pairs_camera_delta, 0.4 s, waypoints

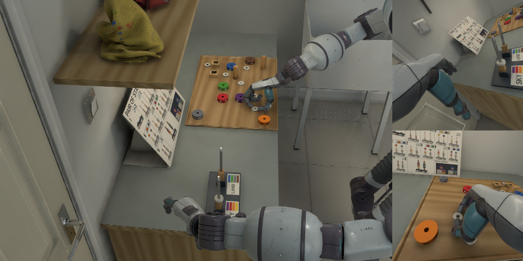R 263 -96 1902, -22 91 35, -89 -34 30, 10, tips 25 35 133, 26 77 136, 9 54 85. L -30 288 1287, -11 58 80, 58 70 -42, 119, tips 22 14 152, 30 -130 154, 6 -130 154. Base. Camera 1225, -4 -74 -67

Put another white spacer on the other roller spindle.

R: position x=-1 y=-8 z=-8 rotation rx=+0.0 ry=+0.0 rz=+0.0 grip=-10 thumb thumb_x=+0 thumb_y=+5 thumb_z=-2 index index_x=+1 index_y=-6 index_z=-3 middle middle_x=+0 middle_y=+0 middle_z=-6 | L: position x=+0 y=+0 z=+0 middle middle_x=+0 middle_y=+0 middle_z=+0 | base forward=+0 left=+0 turn_left=+0.0
